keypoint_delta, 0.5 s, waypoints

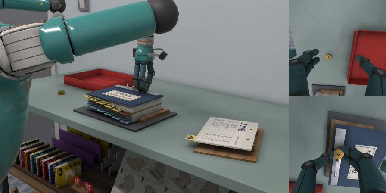R 4 313 1214, 0 100 0, -49 0 -87, 14, tips 0 -16 145, 12 15 146, -12 16 146. L -361 282 1505, -1 100 0, 64 1 77, 94, tips 0 56 146, 12 -55 147, -12 -55 147. Base. Camera 406, 0 28 96, 100 -1 0

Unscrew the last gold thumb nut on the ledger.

R498500500480500490522500511t500532481i500475488m500474488 L500500500503501503497501496t500500500i500500500m500500500 B500500500
